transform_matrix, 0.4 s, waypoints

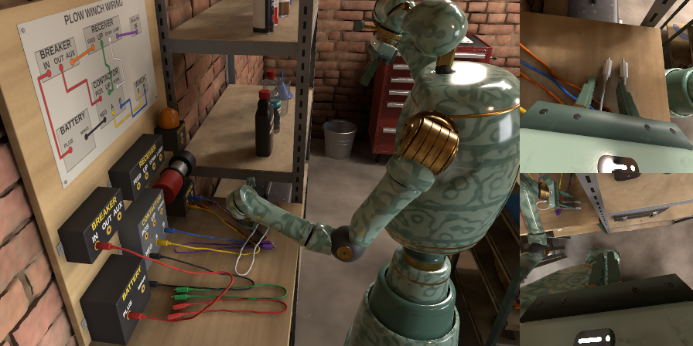R 264 -105 418, 32 12 -94, 35 -94 0, 6. L 490 164 17, 6 -64 -76, -100 -9 -1, 38. Base. Camera 64 1118 794, 35 -79 -50, -92 -40 0
right matrix: 0.881 0.346 0.323 0.264 0.325 -0.938 0.120 -0.105 0.344 -0.001 -0.939 0.418; gripper: 0.006
left matrix: 0.064 -0.996 0.063 0.490 -0.762 -0.089 -0.641 0.164 0.644 -0.007 -0.765 0.017; gripper: 0.038
base: 0.000 0.000 0.000

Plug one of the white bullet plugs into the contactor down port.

right matrix: 0.881 0.346 0.323 0.264 0.325 -0.938 0.120 -0.105 0.345 0.000 -0.939 0.418; gripper: 0.008
left matrix: 0.057 -0.997 0.057 0.496 -0.763 -0.081 -0.642 0.131 0.644 -0.007 -0.765 0.016; gripper: 0.024
